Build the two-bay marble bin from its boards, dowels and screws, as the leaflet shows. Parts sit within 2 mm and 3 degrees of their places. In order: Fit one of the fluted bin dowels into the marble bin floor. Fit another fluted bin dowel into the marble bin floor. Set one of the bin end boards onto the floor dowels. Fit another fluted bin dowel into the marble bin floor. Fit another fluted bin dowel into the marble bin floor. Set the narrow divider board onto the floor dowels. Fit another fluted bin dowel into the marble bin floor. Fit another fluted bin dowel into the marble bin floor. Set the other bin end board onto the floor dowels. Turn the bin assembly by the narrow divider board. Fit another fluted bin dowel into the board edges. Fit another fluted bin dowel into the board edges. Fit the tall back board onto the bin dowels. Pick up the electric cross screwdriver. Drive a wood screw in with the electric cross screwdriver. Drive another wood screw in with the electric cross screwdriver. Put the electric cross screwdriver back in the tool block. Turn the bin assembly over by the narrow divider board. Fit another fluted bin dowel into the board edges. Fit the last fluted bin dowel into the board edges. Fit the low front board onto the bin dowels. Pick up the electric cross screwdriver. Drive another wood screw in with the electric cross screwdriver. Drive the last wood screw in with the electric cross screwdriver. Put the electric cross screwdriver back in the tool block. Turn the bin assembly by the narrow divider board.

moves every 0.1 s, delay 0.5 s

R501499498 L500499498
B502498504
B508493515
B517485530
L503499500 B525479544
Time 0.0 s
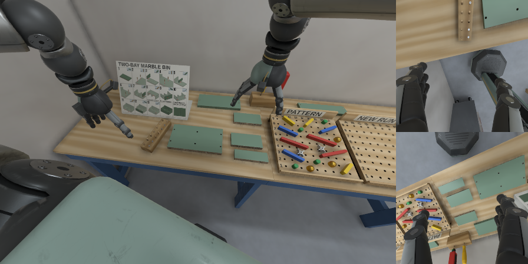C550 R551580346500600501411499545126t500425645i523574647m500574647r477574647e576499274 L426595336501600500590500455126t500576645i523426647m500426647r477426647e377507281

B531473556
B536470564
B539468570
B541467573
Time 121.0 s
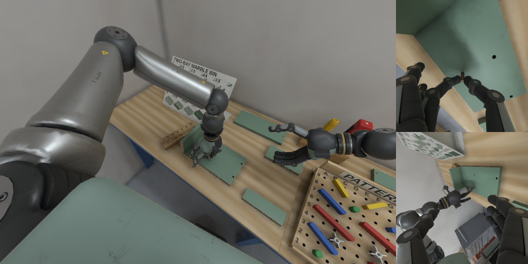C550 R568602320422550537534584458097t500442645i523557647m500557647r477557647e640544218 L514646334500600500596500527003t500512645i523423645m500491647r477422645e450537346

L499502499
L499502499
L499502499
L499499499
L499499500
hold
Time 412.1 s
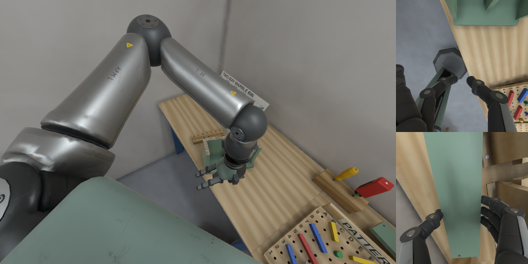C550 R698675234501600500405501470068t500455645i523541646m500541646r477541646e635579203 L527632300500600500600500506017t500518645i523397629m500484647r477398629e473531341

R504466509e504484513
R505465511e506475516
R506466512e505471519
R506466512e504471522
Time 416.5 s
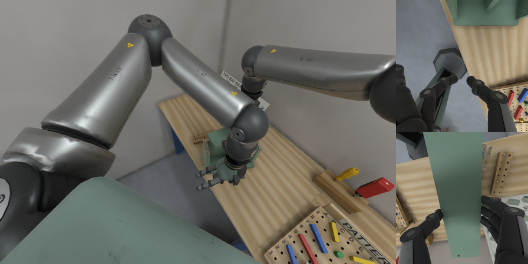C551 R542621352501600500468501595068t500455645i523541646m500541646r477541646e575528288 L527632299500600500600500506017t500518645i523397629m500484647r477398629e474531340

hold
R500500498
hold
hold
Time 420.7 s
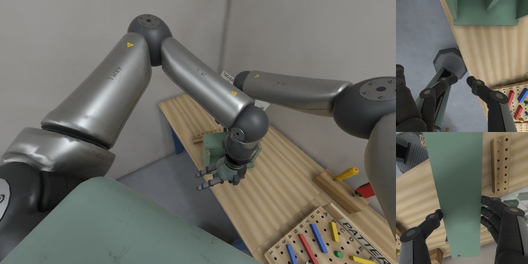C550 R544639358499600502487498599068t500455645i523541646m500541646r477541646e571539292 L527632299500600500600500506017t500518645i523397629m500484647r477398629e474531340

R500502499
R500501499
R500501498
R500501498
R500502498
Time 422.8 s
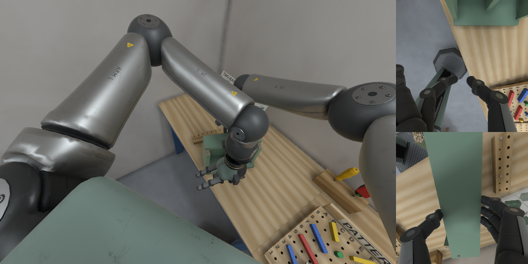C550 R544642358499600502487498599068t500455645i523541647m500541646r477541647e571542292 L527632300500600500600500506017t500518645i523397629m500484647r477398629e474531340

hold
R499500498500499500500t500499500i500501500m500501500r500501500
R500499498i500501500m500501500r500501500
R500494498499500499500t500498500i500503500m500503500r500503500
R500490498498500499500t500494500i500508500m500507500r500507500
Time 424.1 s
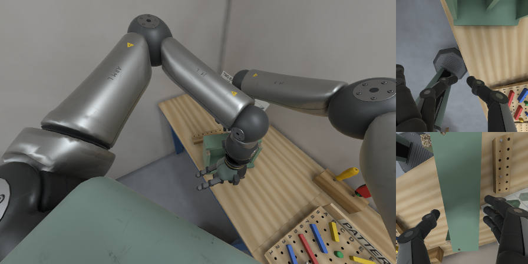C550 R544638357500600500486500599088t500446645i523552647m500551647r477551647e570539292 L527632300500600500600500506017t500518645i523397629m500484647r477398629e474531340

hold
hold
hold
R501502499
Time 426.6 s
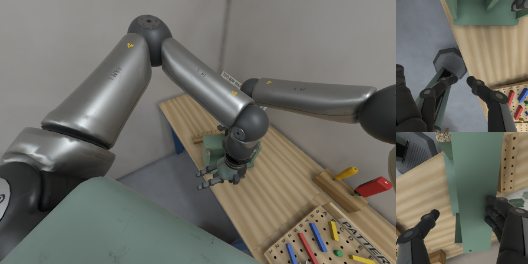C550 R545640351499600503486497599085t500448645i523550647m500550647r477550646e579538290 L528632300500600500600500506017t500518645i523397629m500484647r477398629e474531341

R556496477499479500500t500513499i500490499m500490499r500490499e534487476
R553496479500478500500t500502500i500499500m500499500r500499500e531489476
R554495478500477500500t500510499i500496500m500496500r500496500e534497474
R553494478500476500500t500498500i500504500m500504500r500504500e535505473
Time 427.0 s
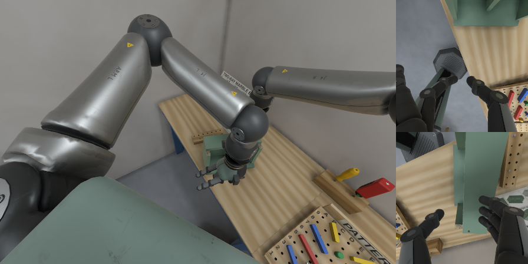C550 R561632346500600500471500596066t500457645i523540647m500540647r477540647e592529282 L527632299500600500600500506017t500518645i523397629m500484647r477398629e474531340

R553496477499474500500i500503500m500503500r500503500e531506473
R553496477499473500500e527506474
R553495477500474500500e524504474
R553495478500474500500e522505474
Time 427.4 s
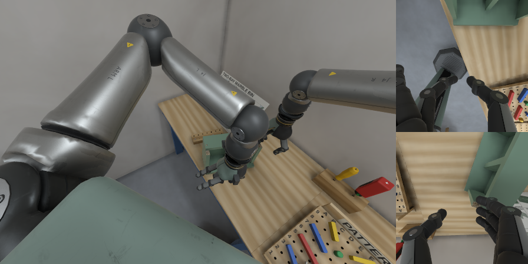C550 R584630336500600500442500582055t500462645i523535646m500535646r477535646e607524270 L527632300500600500600500506017t500518645i523397629m500484647r477398629e473531340

R553495478500473500500
R553495478500473500500e515504478
R553494478500474499500e512504482
R553494478500475499500
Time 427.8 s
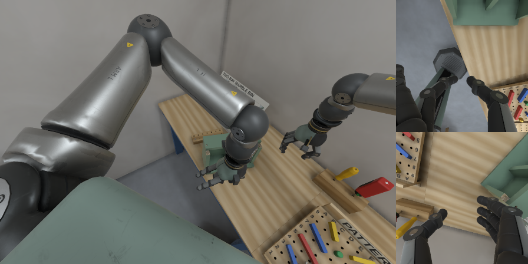C550 R607628326500600500416500554059t500461645i523537646m500538646r477538646e620526257 L527632300500600500600500506017t500518645i523397629m500484647r477398629e473531340

R552494479500476500500e508504487
R553495478500477500500e507506490
R553495478500478499500e505507494
R553495478500480499500e503508499
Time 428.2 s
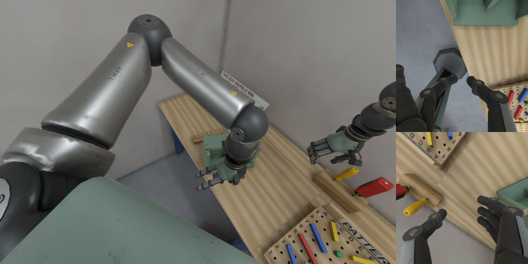C550 R631626316499600500402499518060t500461645i523538646m500538646r477538646e628527246 L527632300500600500600500506017t500518645i523397629m500484647r477398629e473531340

R552496478499482499500e501511504
R546501480500485499500e500513510
R538507484500488500500e498515512
R522512490500493499500e499516510
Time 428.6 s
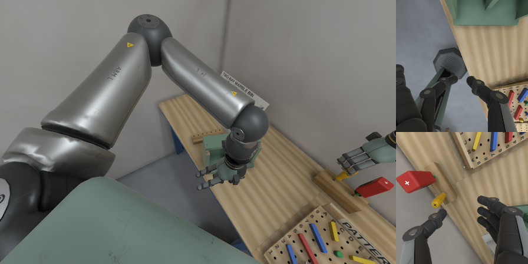C550 R651625308499600500401499487060t500461645i523538646m500538646r477538646e631529241 L527632300500600500600500506017t500518645i523397629m500484647r477398629e473531341

R506513496500497499500e500515507
R498508499
R497502499
hold
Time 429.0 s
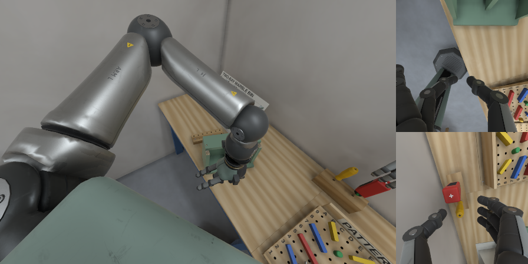C550 R676625298500600500409500459060t500461645i523538646m500538646r477538646e632534241 L527632300500600500600500506017t500518645i523397629m500484647r477398629e473531341

hold
hold
hold
R497499500
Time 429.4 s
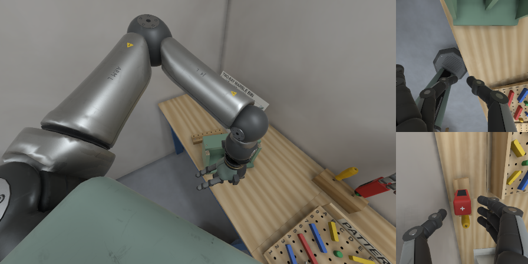C550 R680630296500600500411500455060t500461645i523538646m500538646r477538646e632537241 L527632300500600500600500506017t500518645i523397629m500484647r477398629e473531341

R496498500
hold
hold
hold
R498506499
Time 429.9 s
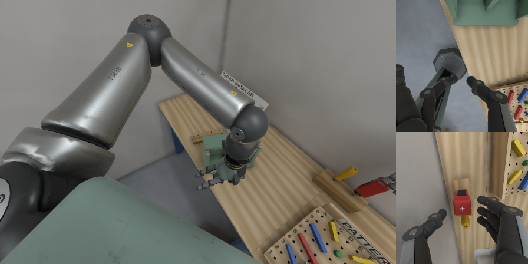C550 R680630296500600500411500455060t500461645i523538646m500538646r477538646e632537241 L527632300500600500600500506017t500518645i523397629m500484647r477398629e473531341

R497514499
R497518500
R498519500500501500500e499519508
R498519500
R497519499
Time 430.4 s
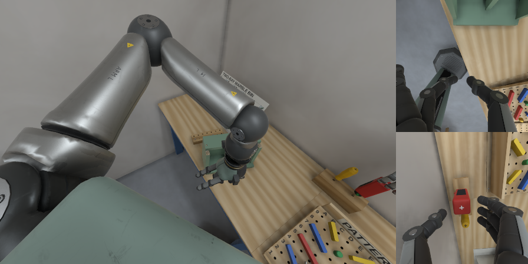C550 R680630296500600500411500455060t500461645i523538646m500538646r477538646e632537241 L527632300500600500600500506017t500518645i523397629m500484647r477398629e473531341

R497518500501500500500
R498517500
R498517499e497519506
R497517499e498518507
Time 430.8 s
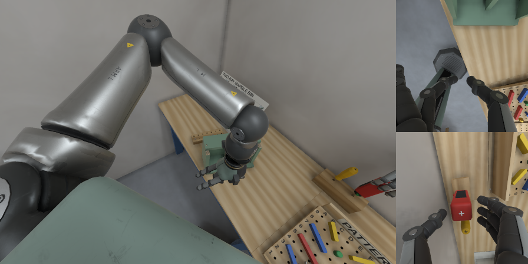C550 R679638297500600499410500456060t500461645i523538646m500538646r477538646e632544243 L527632300500600500600500506017t500518645i523397629m500484647r477398629e473531341

R498515498
R498512499
R498511499
R498509500
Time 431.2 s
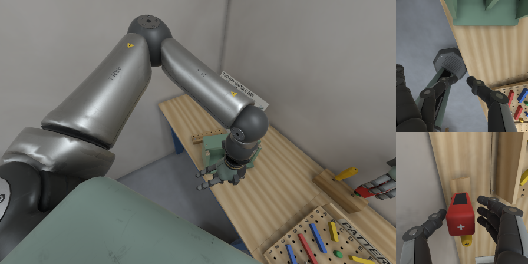C550 R679647297500600500410500456060t500461645i523538646m500538646r477538646e632550244 L527632300500600500600500506017t500518645i523397629m500484647r477398629e473531341

R497508499
R498506499
R499503499
R498501498
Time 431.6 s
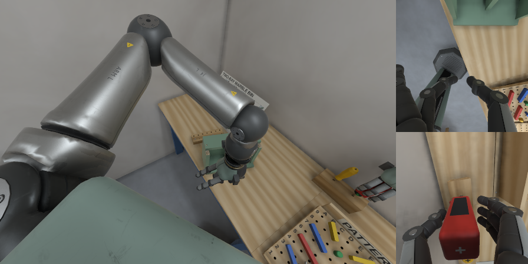C550 R679653297500600500410500456060t500461645i523538646m500538646r477538646e632554245 L527632300500600500600500506017t500518645i523397629m500484647r477398629e473531341

hold
R498499499
hold
hold
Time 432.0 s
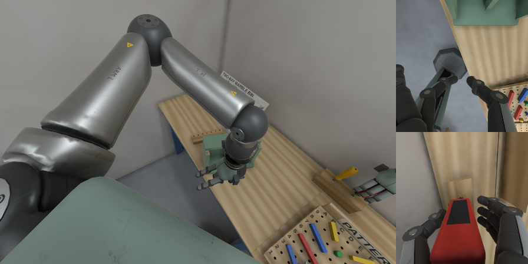C550 R679657297500600500410500456060t500461645i523538646m500538646r477538646e631556246 L527632300500600500600500506017t500518645i523397629m500484647r477398629e473531341

hold
hold
R498499498500501500500t500502500i500498500m500498500r500498500 L486498505e488488500
Rt500505500i500495500m500500501r500495500 L472497511e474484502
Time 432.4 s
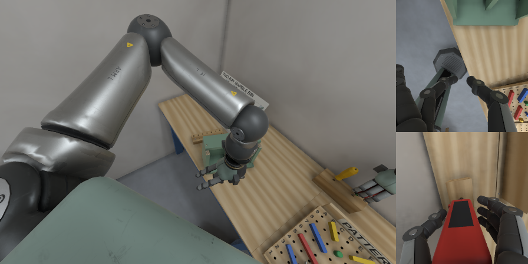C550 R679657297500600500410500456060t500461645i523538646m500538646r477538646e631556246 L527632300500600500600500506017t500518645i523397629m500484647r477398629e473531341

R497498499 L459496517e457490506
Rt500505500i500495500r500495500 L452496520e446496507
R497498499500499499500t500505500i500495500r500495500 L452495521e444498504
Rt500505500i500495500m500500499r500495500 L458496518e448499501
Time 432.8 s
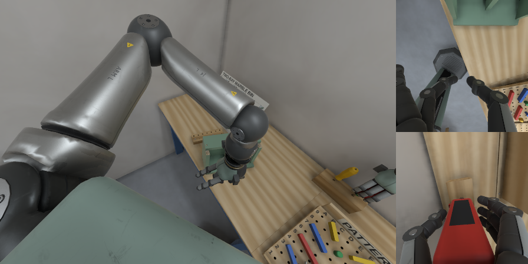C550 R679658297500600500410500456060t500461645i523538646m500538646r477538646e631556246 L527632300500600500600500506017t500518645i523397629m500484647r477398629e471529341

R499499498500500500500t500505500i500495500r500495500 L470497512e462500499
Rt500505500i500495500r500495500 L482498507e477502499
Rt500505500i500495500r500495500 L492499503e490501500
Rt500502500i500495500r500495500 L497499501e497500500
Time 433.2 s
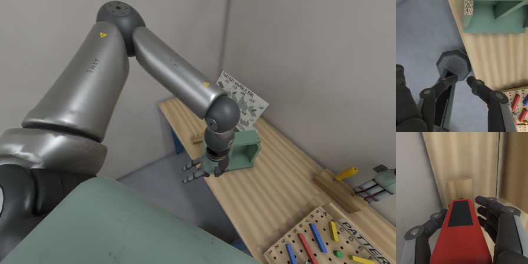C550 R679658297500600500410500457055t500465645i523533646m500538647r477533646e631556246 L509631308500600500600500506017t500518645i523397629m500484647r477398629e449526343

Rt500499500i500501500r500495500 L499499499500500500500e500499500
Ri500501500r500495500
Rr500499500
Rt500516496i500491498m500492499r500494498
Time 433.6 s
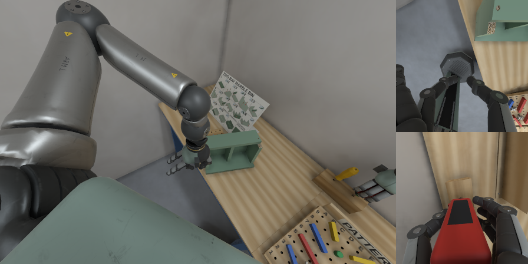C550 R680658297500600500410500457050t500470645i523528647m500538646r477527646e632557246 L498630314500600500600500506017t500518645i523397629m500484647r477398629e438526343

Rt500531489i500483496m500484498r500487496
R498497499t500540481i500478493m500478496r500480493
R498488499i500477493m500485497
R498476499t500538480i500474491m500488497r500476491
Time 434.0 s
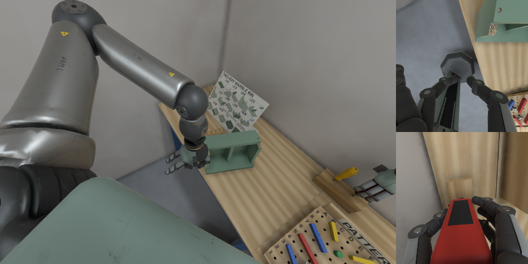C550 R679658297500600500410500456051t500469645i523528647m500538646r477523647e631556246 L498630314500600500600500506017t500518645i523397629m500484647r477398629e438525342

R498465499
R497459499t500537481
R497460499
R497463499
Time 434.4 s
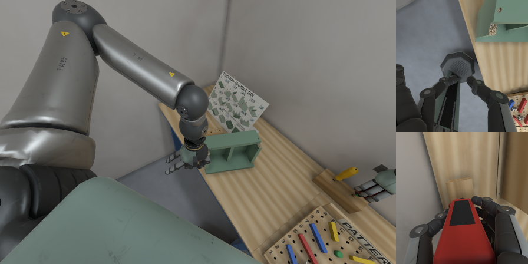C550 R679658297500600500410500456037t500474644i523526647m500528645r477523646e631556246 L498630314500600500600500506017t500518645i523397629m500484647r477398629e438525342

R490468500
R480471502
R465473505
R453473507e502483488
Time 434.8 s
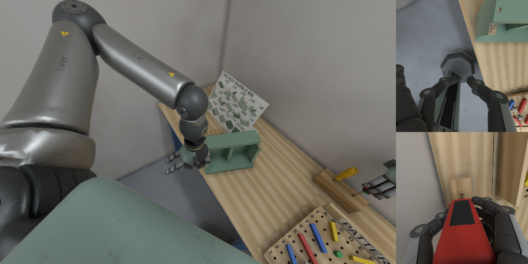C550 R679645297500600500410500456036t500474644i523526647m500528645r477522646e633549243 L498629314500600500600500506017t500518645i523397629m500484647r477398629e437525342

R447474508e499479492
R446475509e495475499
R446476508e494478502 L498500500
R446476508e492478506
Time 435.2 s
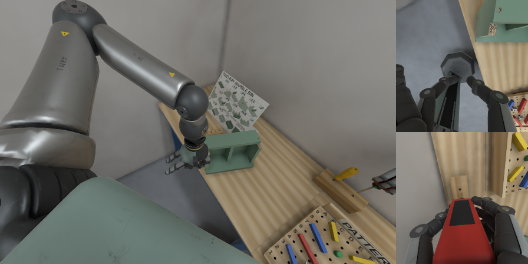C550 R674631298500600500410500457036t500474644i523526647m500528645r477522646e634540236 L498630314500600500600500506017t500518645i523397629m500484647r477398629e437525342

R446477508e490478509
R446476509e489479512
R447476508500500500500e486477514
R447476508e484478517
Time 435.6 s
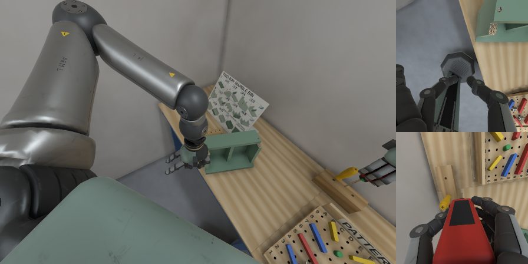C550 R652620302500600500410500456036t500474644i523526646m500528645r477522646e634530233 L498629314500600500600500506017t500518645i523397629m500484647r477398629e438525342

R450478507e483479516
R456480507e483480515
R468485505e486485513
R480490503
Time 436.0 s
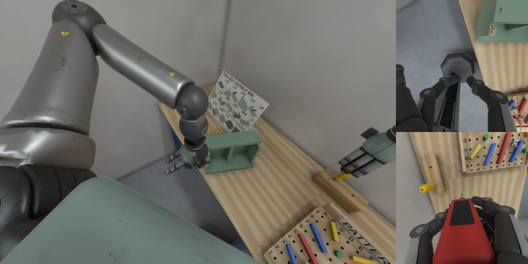C550 R629611307500600500410500456036t500474644i523526646m500528645r477522646e630520236 L498630314500600500600500506017t500518645i523397629m500484647r477398629e438526342

R491495500
hold
hold
hold
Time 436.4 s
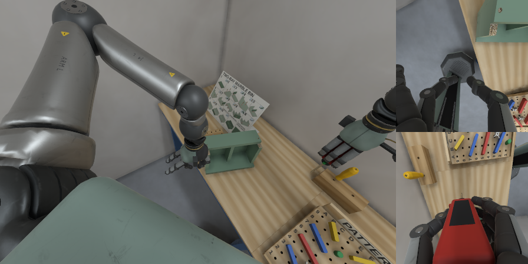C550 R611603310501600500410501456036t500474644i523526646m500528645r477522646e625513240 L498630314500600500600500506017t500518645i523397629m500484647r477398629e438525342

hold
hold
hold
hold
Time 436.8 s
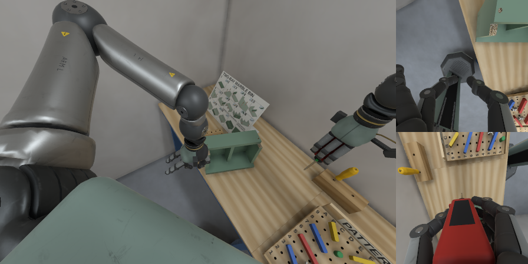C550 R606601311500600500410500456036t500474644i523526646m500528645r477522646e623511241 L498630314500600500600500506017t500518645i523397629m500484647r477398629e438526342

hold
B502503500
B507511500
B514523500
B521535500
R494499505499500499500 B526544500
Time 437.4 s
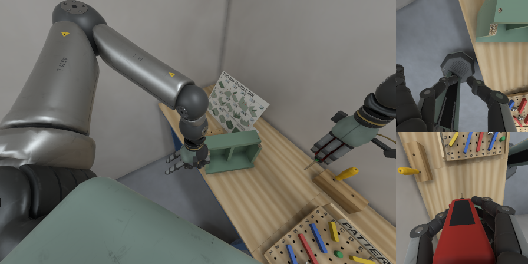C550 R606601311500600500410500456036t500474644i523526646m500528645r477522646e623511241 L498630314500600500600500506017t500518645i523397629m500484647r477398629e438526342

B530549500
B532552500
B532552500
R502498496 B529547499
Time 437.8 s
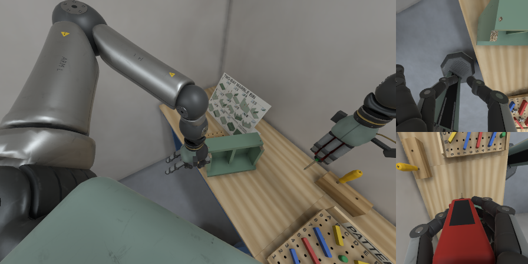C550 R605601312499600501410500456036t500474644i523526646m500528645r477522646e621511244 L497629315500600501600500506017t500518645i523397629m500484647r477398629e436526345

B524539500
B519531500
B513520500
B505508500
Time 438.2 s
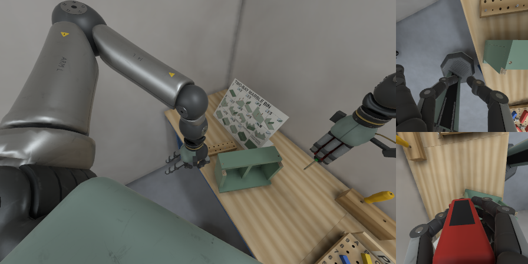C551 R606602311500600500410500456036t500474644i523526646m500528645r477522646e623511241 L498630314500600500600500506017t500518645i523397629m500484647r477398629e438526342

hold
hold
hold
hold
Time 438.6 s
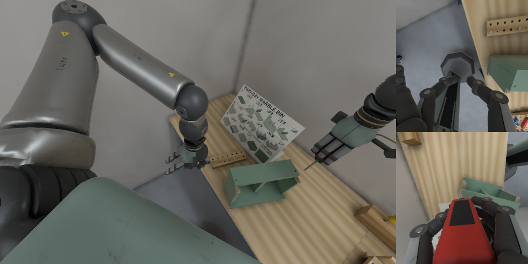C551 R606601310501600500410500456036t500474644i523526646m500528645r477522646e625511239 L498630313500600500600500506017t500518645i523397629m500484647r477398629e439525340

hold
hold
hold
hold
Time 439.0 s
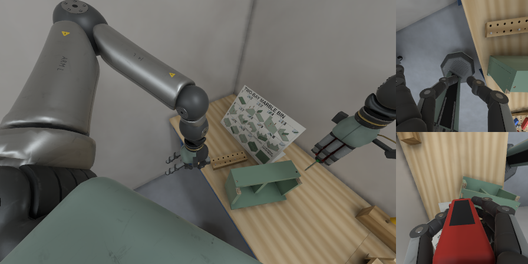C550 R606601311500600500410500456036t500474644i523526646m500528645r477522646e622511242 L498629314500600501600500506017t500518645i523397629m500484647r477398629e437526343

hold
R493488503
R483481512e484486514
R469491523e475486526
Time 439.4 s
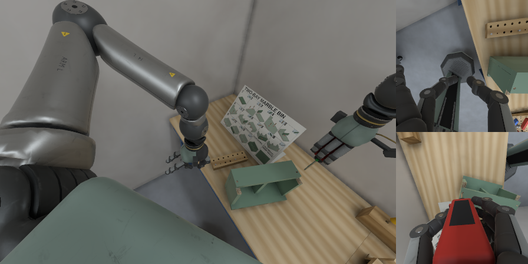C551 R606602311500600500410500456036t500474644i523526646m500528645r477522646e623511241 L498630314500600500600500506017t500518645i523397629m500484647r477398629e438526342

R458508530e472497538
R454520532e474509543
R456525532e474515543
R458529530e475522541
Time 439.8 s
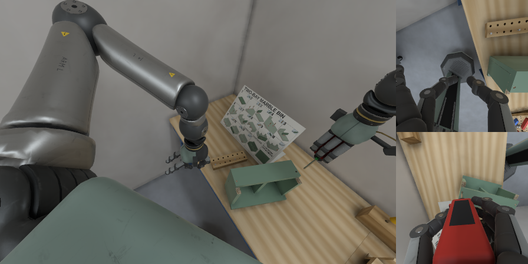C550 R603598314500600500410500456036t500474644i523526646m500528645r477522646e620509244 L498630314500600500600500506017t500518645i523397629m500484647r477398629e437526343

R459531528
R460531528
R460532528
R461535527
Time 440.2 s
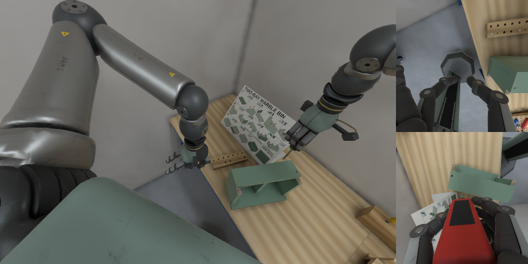C550 R586605327500600499410500456036t500474644i523526646m500528645r477522646e609510260 L498630314500600500600500506017t500518645i523397629m500484647r477398629e438526342

R464539524501499501500
R473540518
R482538512
R492529506
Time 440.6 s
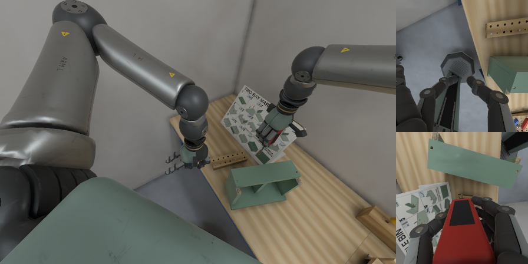C550 R568619341500600499410500457036t500474644i523526646m500528645r477522646e596521277 L498630314500600500600500506017t500518645i523397629m500484647r477398629e438525342

R498520501
R500508499
hold
R501498498
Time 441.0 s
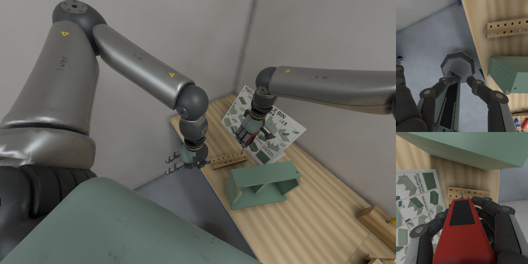C551 R557637350500600499410500456036t500474644i523526646m500528645r477522646e584535287 L498630314500600500600500506017t500518645i523397629m500484647r477398629e439525342

hold
hold
hold
R501498497
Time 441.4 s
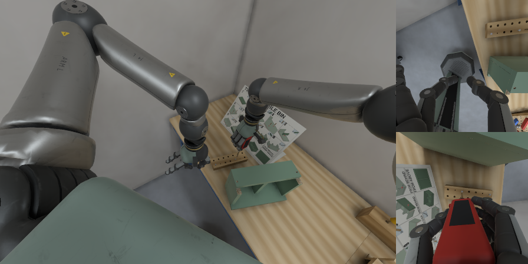C550 R555643351500600500410500456036t500474644i523526646m500528645r477522646e582539289 L498630314500600500600500506017t500518645i523397629m500484647r477398629e438525342

R502498497
hold
hold
hold
R500501499
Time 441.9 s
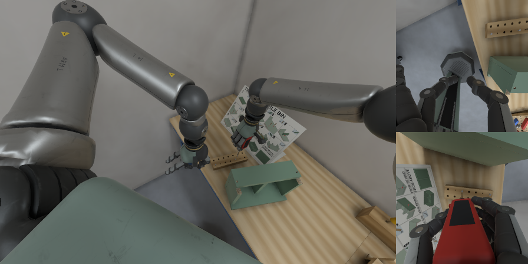C550 R556643351500600500410500456036t500474644i523526646m500528645r477522646e583539288 L498630314500600500600500506017t500518645i523397629m500484647r477398629e438526342

R499504499
R499506500499500500500
R499506500
R500505499
R500503499500500500500
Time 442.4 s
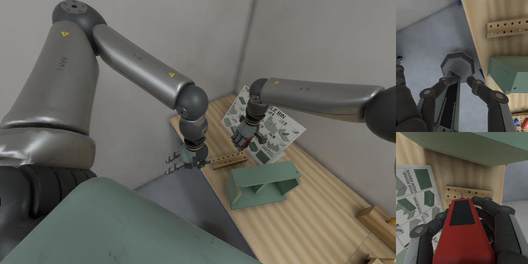C550 R556643351500600500410500456036t500474644i523526646m500528645r477522646e583539288 L498630314500600500600500506017t500518645i523397629m500484647r477398629e438526342

R500502499
hold
R500499498
hold
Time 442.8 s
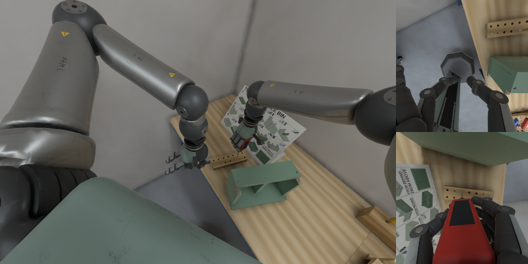C550 R556647351500600499410499456036t500474644i523526646m500528645r477522646e581542289 L498630314500600500600500506017t500518645i523397629m500484647r477398629e438526342

hold
R500500498i500473491m500489498
R500501498
R499502498
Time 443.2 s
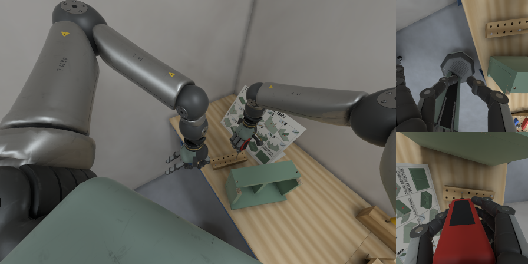C550 R555648351500600498410499456036t500474644i523526646m500528645r477522646e581542290 L498630314500600500600500506017t500518645i523397629m500484647r477398629e438526342

R500502499
R500502499
R500502499
R500502498
R501503498
